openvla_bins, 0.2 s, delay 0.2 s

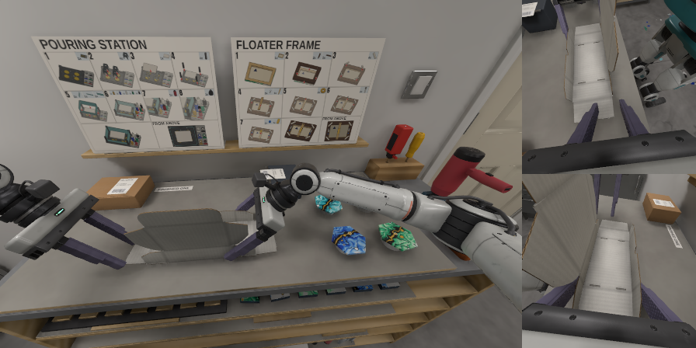R -81 169 487, -69 62 37, -8 -58 81, 116. L -327 186 419, 54 67 51, 7 57 -82, 50. Base. Head -12 35. Camera 1290, 0 -81 -58

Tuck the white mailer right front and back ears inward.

128 128 128 128 128 128 225 130 125 135 127 126 132 230 128 128 128 128 128
